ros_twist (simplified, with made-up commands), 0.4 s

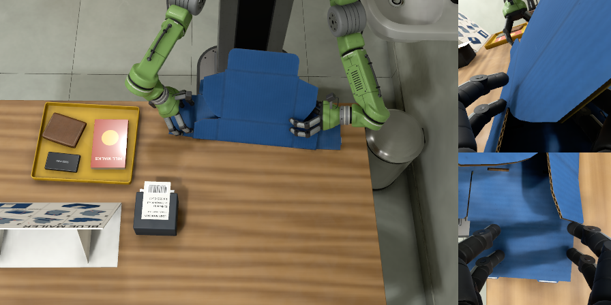R 459 -250 846, 1 46 -89, 100 -1 0, 79, tips 18 -48 147, 18 47 147, -18 50 147, -18 -48 146. L 464 85 872, -9 -97 -22, -94 16 -31, 59, tips 18 38 138, 18 -37 138, -18 -42 139, -18 38 139. Base. Camera 1250 -185 2399, -40 4 -92, 1 100 4

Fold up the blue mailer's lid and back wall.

right_twist: {linear: {x: 0.000, y: 0.000, z: 0.000}, angular: {x: 0.00, y: 0.00, z: 0.00}}
right_gripper: {position: 0.081}
right_thumb: {thumb_x: 0.000, thumb_y: 0.000, thumb_z: 0.000}
right_index: {index_x: 0.000, index_y: 0.002, index_z: 0.000}
right_middle: {middle_x: 0.000, middle_y: 0.000, middle_z: 0.000}
right_ring: {ring_x: 0.000, ring_y: 0.000, ring_z: 0.000}
left_twist: {linear: {x: 0.019, y: -0.001, z: 0.046}, angular: {x: -0.01, y: 0.08, z: 0.02}}
left_gripper: {position: 0.059}
left_thumb: {thumb_x: 0.000, thumb_y: 0.000, thumb_z: 0.000}
left_index: {index_x: 0.000, index_y: 0.000, index_z: 0.000}
left_middle: {middle_x: 0.000, middle_y: 0.007, middle_z: -0.002}
left_ring: {ring_x: 0.000, ring_y: 0.000, ring_z: 0.000}
cmd_vel: {linear: {x: 0.000, y: 0.000}, angular: {z: 0.000}}
